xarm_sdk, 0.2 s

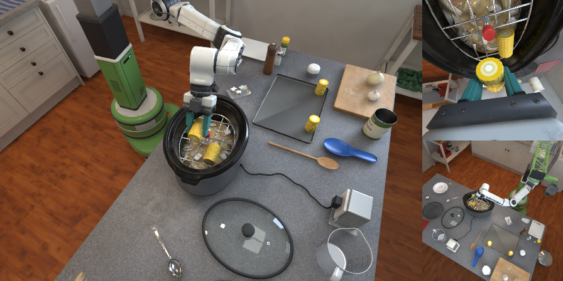R 698 -573 253, 5 -52 -85, 100 -1 7, 46. Base. Camera 916 -1010 886, -21 53 -82, 94 33 -3
arm.set_servo_cartesian([698.5, -573.2, 252.9, 175.6, 31.1, 87.3])
arm.set_gripper_position(414)
base.move(0.0, 0.0, 0.0)

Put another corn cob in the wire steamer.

arm.set_servo_cartesian([676.4, -586.1, 213.8, 179.2, 33.5, 90.0])
arm.set_gripper_position(363)
base.move(-0.1, -0.1, 0.0)
